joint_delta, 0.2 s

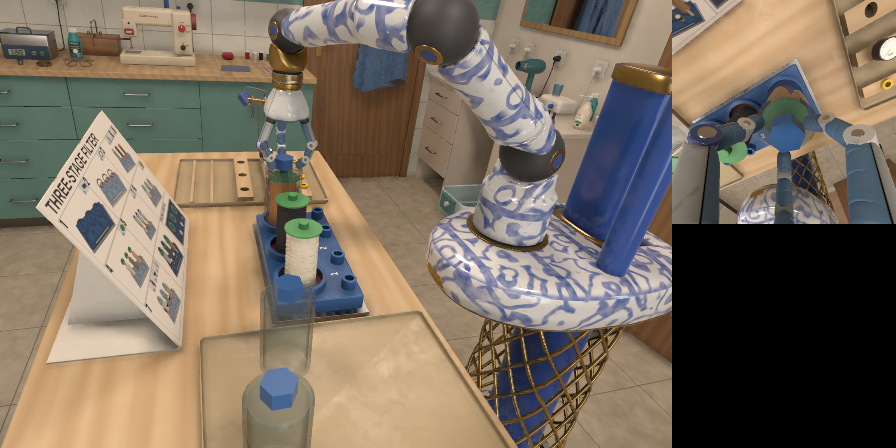R joints -21 51 -78 95 51 78 84, 478 -220 198, 0 0 -100, -87 -49 0, 50, tips 0 -34 146, 29 17 146, -27 16 146. Torso joints 592. Base. Camera 648 660 552, -28 -83 -49, -96 27 9

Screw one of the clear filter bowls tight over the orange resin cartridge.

R512459547503455463249503t500499501i501500501m498501501 B500500500
